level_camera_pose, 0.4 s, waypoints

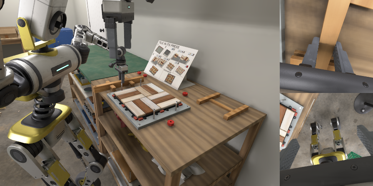R -51 106 477, 0 100 0, -24 0 -97, 110. L -123 470 1087, 0 100 0, -54 0 84, 27. Base. Camera 1364, 1 46 89, 100 -2 0
R487527369500600500476500403110 L469617522500600500446500584027 B500500500

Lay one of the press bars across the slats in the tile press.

L474601518500600500435500576018
